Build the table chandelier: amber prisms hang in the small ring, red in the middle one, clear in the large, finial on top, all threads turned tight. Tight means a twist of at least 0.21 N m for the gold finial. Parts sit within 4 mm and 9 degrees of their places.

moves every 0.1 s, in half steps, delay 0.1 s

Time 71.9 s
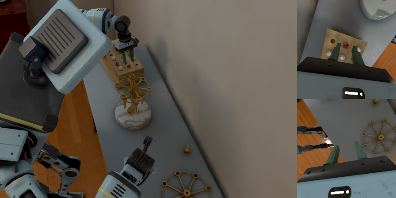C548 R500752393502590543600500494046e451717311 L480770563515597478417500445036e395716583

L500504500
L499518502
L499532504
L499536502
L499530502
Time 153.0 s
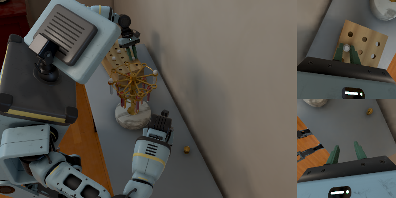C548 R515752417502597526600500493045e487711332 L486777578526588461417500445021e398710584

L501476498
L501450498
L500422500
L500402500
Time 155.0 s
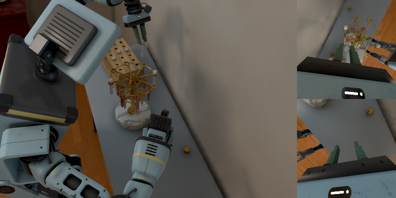C548 R515752417502597526600500493045e487712332 L498707522526589462417500445021e417681575

L542502400498500499500
L540504399
L538508405
L533512418
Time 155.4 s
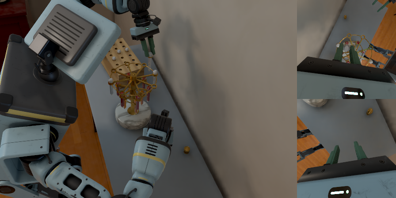C548 R515752417502597526600500493045e487711332 L507707499526588461417500444021e431674565

L522520448
L509526478e519512493
L502520494e508512502
hold
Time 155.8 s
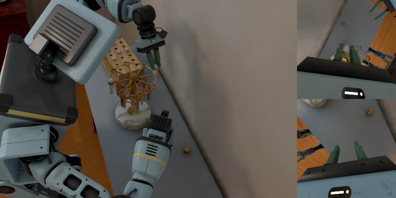C548 R515752417502597526600500493045e487712332 L512711487526588461417500444020e439673558

hold
hold
L498512499
L499530498
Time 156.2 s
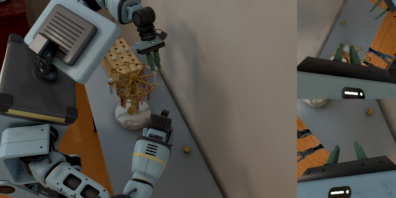C548 R515752417502597526600500493045e487711332 L512712487526588461417500444020e439673559

L499550498
L500566500
L499576502
L499574502
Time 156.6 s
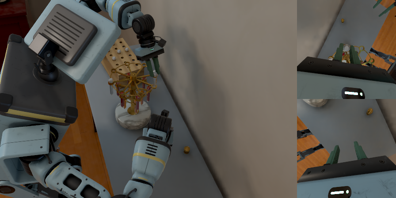C548 R515752417502597526600500493045e487711332 L512723486526588461417500444021e440677560

L500556500
L500538500500500500512
L500518500
hold
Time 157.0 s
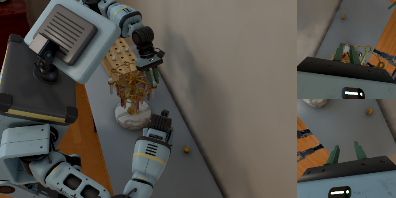C548 R515752417502597526600500493045e487711332 L512735487526588461417500444021e441681561

hold
hold
hold
L500470500e498496499
L498442506500500500503
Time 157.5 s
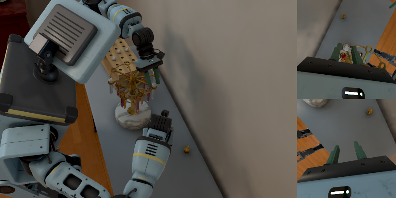C548 R515752417502597526600500493045e487711332 L512736487526588461417500444033e441681561

L488436532502500501500
L476446560503500503500
L467468584503500503500
L462490599505500504500
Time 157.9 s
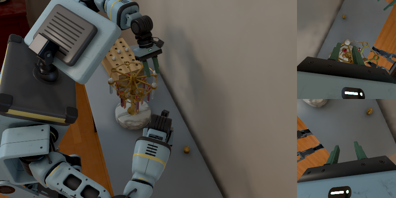C548 R515752417502597526600500493045e487711332 L509724494525589462417500444036e436678564

L461500605505500504500
L459500605505500504500e438534542
L459500605505500504500
L459506603505500504500
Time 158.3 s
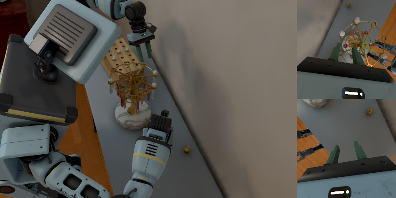C548 R515752417502597526600500493045e487711332 L502722513524590465417500444036e421684574

L454516599507500504500
L451530594507500504500
L448544585505500504500
L446558578505500504500
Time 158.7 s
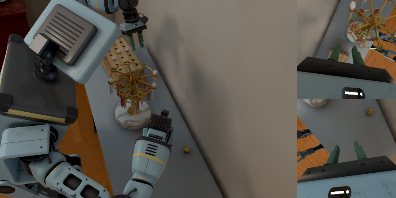C548 R515752417502597526600500493045e487711332 L491725538521593469417500444036e407691581

L444568571507500506500
L443572565507500504500
L445572561505500504500
L442574562505500504500
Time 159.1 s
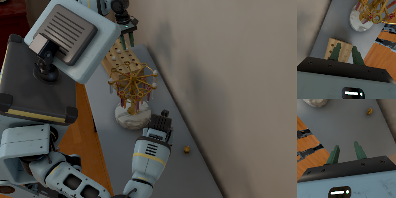C548 R515752417502597526600500493045e487711332 L480738553519594472417500444036e393702584

L444574563505500504500
L445572561505500504500
L445572559507500504500
L451568554505500504500
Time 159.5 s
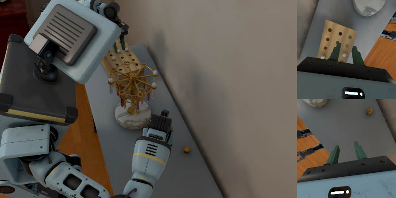C548 R515752417502597526600500493045e487711332 L466756568516596476417500445036e380713584

L466558538503500503500e471516493
L484544520e488504497
L496524507e496502499
L499508502e498500499
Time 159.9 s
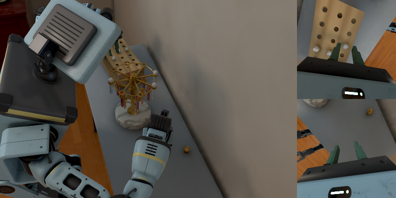C548 R515752417502597526600500493045e487711332 L458769577514596478417500445036e373718582

hold
hold
L499516502
L499532502
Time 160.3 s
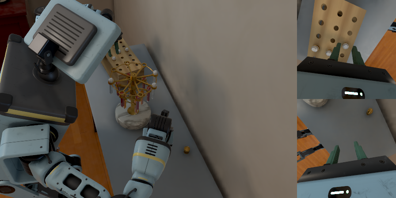C548 R515752417502597526600500493045e487711332 L458770577515596478417500445036e373718582

L499536502
L499530502
L500516500
hold
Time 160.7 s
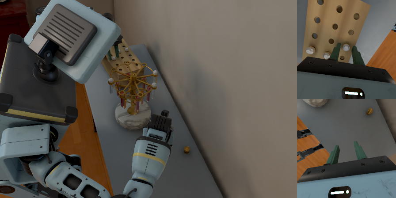C548 R515752417502597526600500493045e487711332 L458777578514597478417500445036e373718582

hold
L500500500500500500464
hold
hold
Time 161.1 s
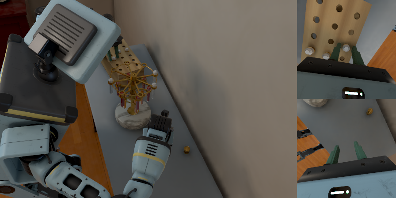C548 R515752417502597526600500493045e487711332 L458778578514597478417500445027e373718582

hold
L500496500
L500478500
L500454500
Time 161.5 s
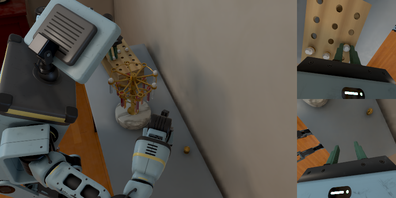C548 R515752417502597526600500493045e487711332 L458777578514597478417500445020e373718582

L500428500
L500410500
L501402496
L502402486
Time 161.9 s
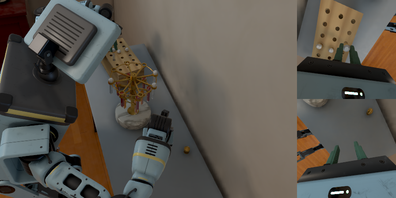C548 R515752417502597526600500493045e487711332 L458760578515597478417500444020e373718582

L505414462500504500500
L508428436500508500500
L509438421499510502500
L510442415500510500500
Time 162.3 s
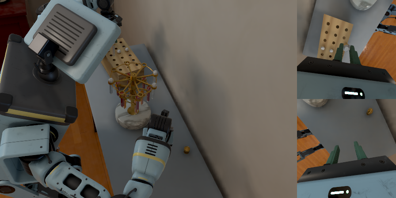C548 R515752417502597526600500493045e487711332 L459742567514597478415500448020e377714583

L509444413498510499500
L509446413498510501500
L511446414498510499500
L511446414498510499500e546456499
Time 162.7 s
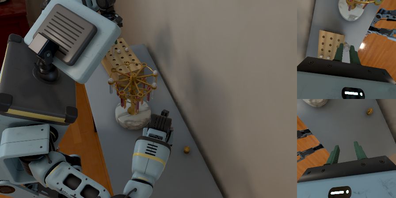C548 R515752417502597526600500493045e487711332 L461729548511597477411500454020e385706584

L509446413498510499500e552454494
L509448413500510500500e553448491
L509444413500510500500
L509446413498510499500
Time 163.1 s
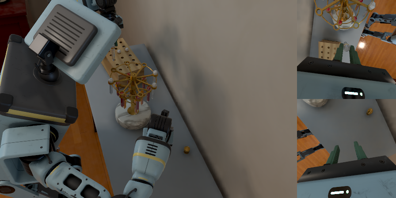C548 R515752417502597526600500493045e487712332 L463718529510597477408500461020e396695583

L509452419498510499500
L508462429498508499500
L506490452
L502514478500502500500
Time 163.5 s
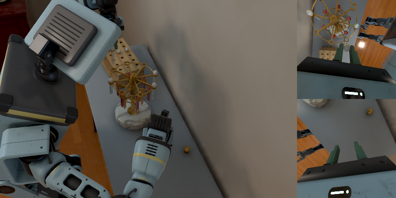C548 R515752417502597526600500493045e487712332 L465708512509597476406500467020e407681577

L500516494
hold
hold
hold
L500514500e503512505
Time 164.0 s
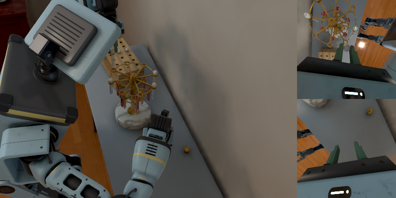C548 R515752417502597526600500493045e487712332 L465711510508597476405500468020e409681577

L500530500
L500550500
L500566500
L499574502
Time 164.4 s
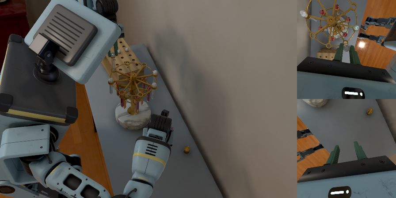C548 R515752417502597526600500493045e487712332 L465715510508597476405500468020e409684578

L498574501
L498558499
L500538500500500500513
L500518500
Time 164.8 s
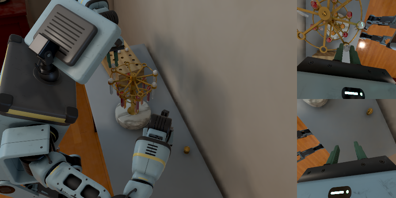C548 R515752417502597526600500493045e487712332 L464733510508597476405500468020e408689580

hold
hold
hold
hold
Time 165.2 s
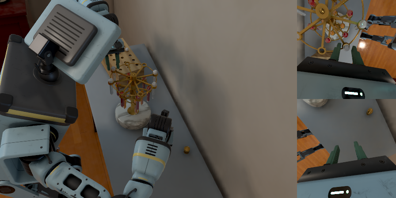C548 R515752417502597526600500493045e487712332 L464735510508597476405500468033e408690580

hold
hold
hold
hold
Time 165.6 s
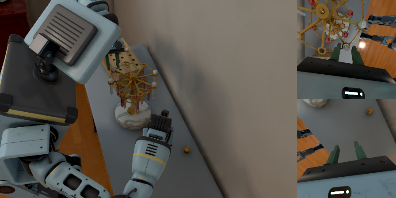C548 R515752417502597526600500493045e487712332 L464735510508597476405500468033e408690580

hold
hold
L499480504500500500503
L500466515500496500500
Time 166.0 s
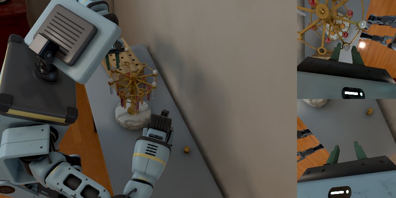C548 R515752417502597526600500493045e487712332 L464735510508597476405500468033e408690580

L501488538500486500500e474518509
L500518563500476500500e458544517
L499534583500470500500
L498540591500468500500
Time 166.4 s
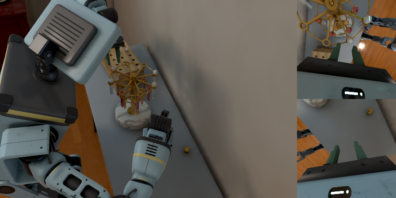C548 R515752417502597526600500493045e487711332 L465733518511597477409500458036e402694582

L500544594500466500500
L500544594502466501500
L500542594502466501500
L499542596500466500500
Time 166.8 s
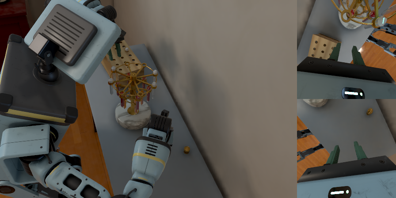C548 R515752417502597526600500493045e487711332 L465741536516596479421500439036e388706584

L500544594500466500500
L500544594502466501500
L498542593502466501500
L497542595502464501500
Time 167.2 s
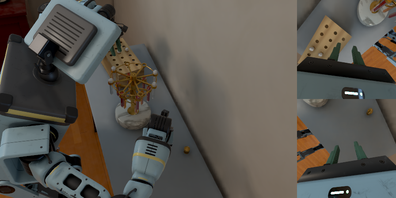C548 R515752417502597526600500493045e487711332 L465750557521596484439499421036e379714583

L500542594502466501500
L500542594500466500500e486504498
L499542589500468500500
L497540580502470501500
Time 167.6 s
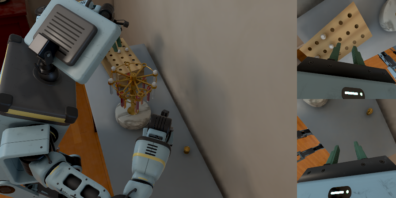C548 R515752417502597526600500493045e487712332 L464761581524597490465499406036e374717582

L499536554502480499500
L500532527502490499500
L500520508
L500506500500500500500
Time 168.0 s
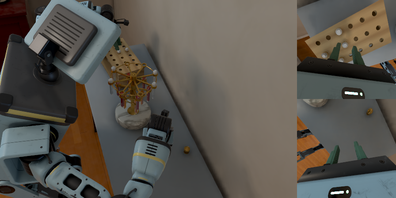C548 R515752417502597526600500493045e487712332 L464769593525597495480500402036e374717582

hold
hold
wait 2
L502500499
hold
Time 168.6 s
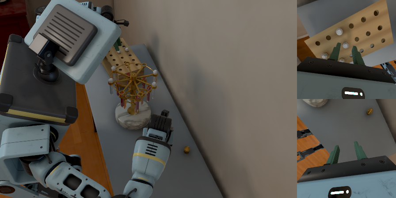C548 R515752417502597526600500493045e487711332 L464770593525597495481500402036e374718582

hold
hold
L499516502
L499532502
L499536502
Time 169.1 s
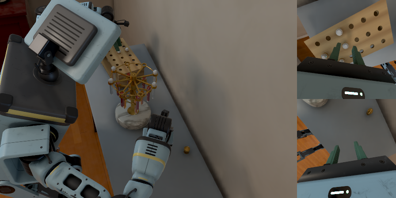C548 R515752417502597526600500493045e487711332 L464771593525597495480500402036e374717582

L499530502
L500516500
hold
L500500500
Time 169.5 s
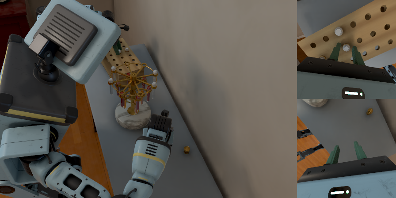C548 R515752417502597526600500493045e487712332 L464778594525597495481500402036e374718582

L499500502500500500464
hold
L500500500
hold
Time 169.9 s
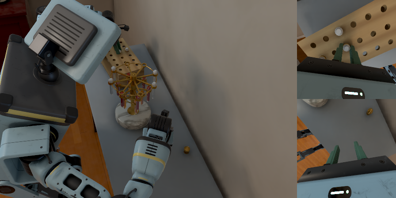C548 R515752417502597526600500493045e487712332 L464778594525597495480500402021e374718582

L500496500
L500474500
L500448500
L501420498
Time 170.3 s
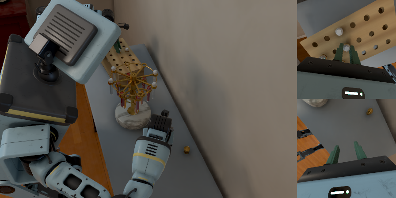C548 R515752417502597526600500493045e487712332 L464774594525597495480500402020e374718582

L503400497
L507396490
L513402479500498500500
L524416453500494500500
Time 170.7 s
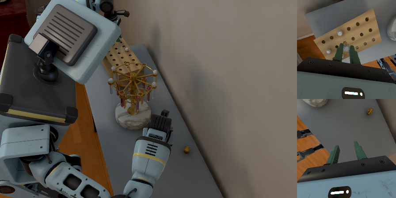C548 R515752417502597526600500493045e487711332 L465752592526597495481500402020e376716583

L538436428500492500500
L544446415500492500500
L545448411498492499500
L547448412498490499500
